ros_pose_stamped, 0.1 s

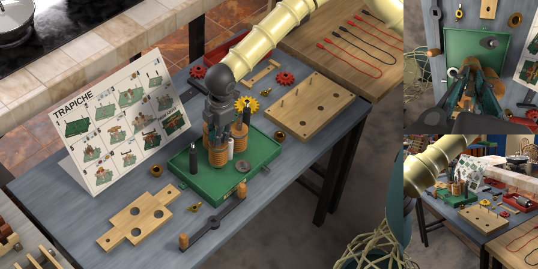R 665 226 147, 0 0 -100, 94 -34 -1, 17. Base. Camera 43 1128 1407, 40 -52 -75, -80 -60 0
pose: {position: {x: 0.6645, y: 0.2263, z: 0.1468}, orientation: {x: -0.819, y: -0.573, z: 0.001, w: 0.002}}
gripper: {position: 0.0166}
base: {forward: 0.0000, left: 0.0000, turn_left: 0.000}

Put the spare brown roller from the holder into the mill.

pose: {position: {x: 0.6645, y: 0.2266, z: 0.1442}, orientation: {x: -0.819, y: -0.574, z: 0.000, w: 0.001}}
gripper: {position: 0.0019}
